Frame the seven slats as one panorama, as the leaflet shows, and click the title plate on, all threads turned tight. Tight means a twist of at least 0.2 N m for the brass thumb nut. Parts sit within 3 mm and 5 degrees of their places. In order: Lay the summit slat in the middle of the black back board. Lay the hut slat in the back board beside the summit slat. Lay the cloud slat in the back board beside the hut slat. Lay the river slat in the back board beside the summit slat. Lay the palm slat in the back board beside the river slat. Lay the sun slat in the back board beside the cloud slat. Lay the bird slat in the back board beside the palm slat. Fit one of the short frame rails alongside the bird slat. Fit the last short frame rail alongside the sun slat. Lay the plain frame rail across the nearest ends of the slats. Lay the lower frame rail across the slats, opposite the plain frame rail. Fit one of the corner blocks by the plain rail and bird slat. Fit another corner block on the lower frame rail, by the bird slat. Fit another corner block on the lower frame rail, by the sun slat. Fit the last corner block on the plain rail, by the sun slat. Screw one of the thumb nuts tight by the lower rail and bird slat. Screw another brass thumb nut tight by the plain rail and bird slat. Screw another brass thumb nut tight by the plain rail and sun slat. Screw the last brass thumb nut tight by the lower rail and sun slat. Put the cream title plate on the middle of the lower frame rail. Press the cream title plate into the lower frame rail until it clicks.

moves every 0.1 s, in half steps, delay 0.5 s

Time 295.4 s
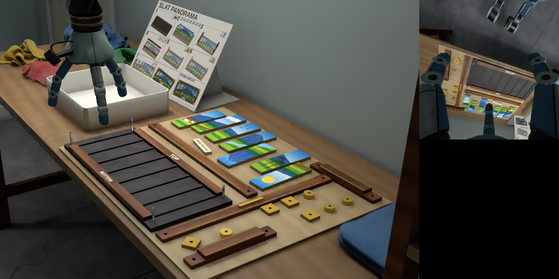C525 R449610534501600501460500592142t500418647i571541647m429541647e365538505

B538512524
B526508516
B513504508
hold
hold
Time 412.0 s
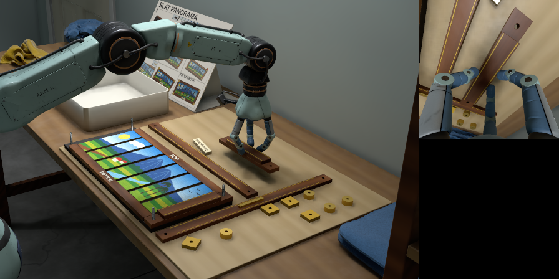C525 R533670607500600500583500555034t500470647i519514645m484513645e454594571

R412476527500532500500
R391492534500542500500
R384496535499548502500
R381498536499556502500
R380500538500560500500
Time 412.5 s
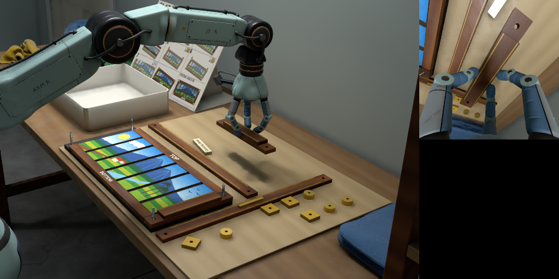C525 R529656608501600501586499552033t500470647i519513645m484513645e451588571

R381500536499562502500
R381500536499564502500
R381500536499564502500
R381500536500562500500
R380500538500562500500
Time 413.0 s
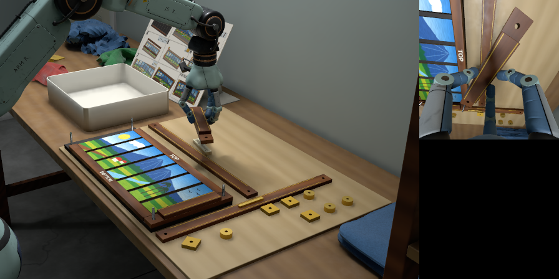C525 R498654618501600500600499510033t500470647i519513644m484513645e432565571

R380498538499560502500
R383498537499556502500
R385502536500550500500
R399512532502540501500
R420526524501530503500
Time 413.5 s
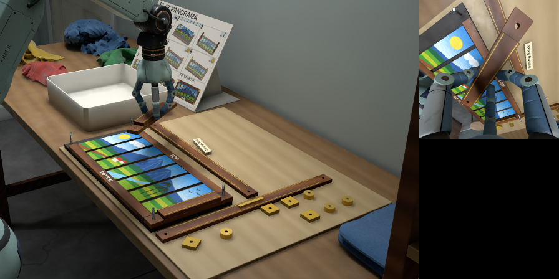C525 R466655628502600500588499453033t500470647i519513644m484513645e415553570

R453538515501516503500
R481542507500506500500
R495528502
R500510500
hold
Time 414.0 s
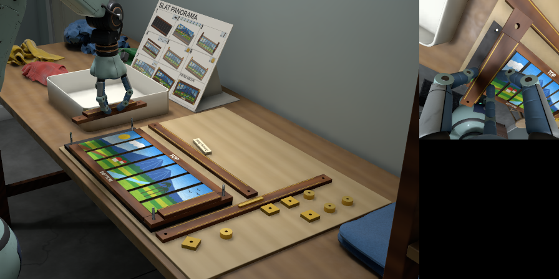C525 R436656638501600500559499420033t500470647i519513644m484513645e404549570

hold
hold
R499502502505500504500
R501506503510500507500
R501508503
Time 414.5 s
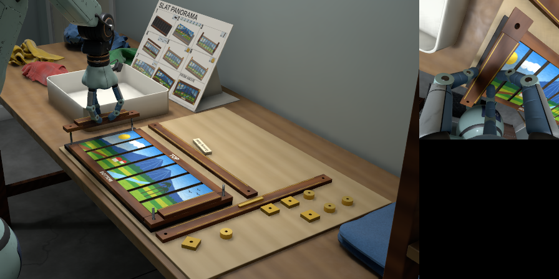C525 R431663639501600500555499417033t500470647i519513644m484513645e404550573

R500510500
hold
R500502500
hold
hold
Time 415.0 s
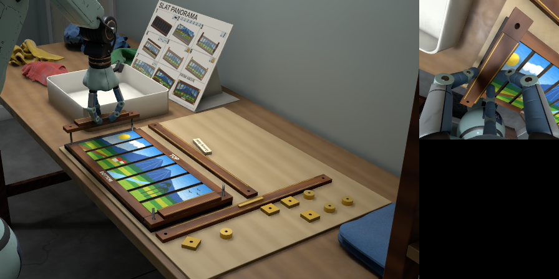C525 R431664640498600504555504417033t500470647i519513644m484513645e404550573

hold
R500502500
R500506500
R500508500
R501510498
hold
R500502500
hold
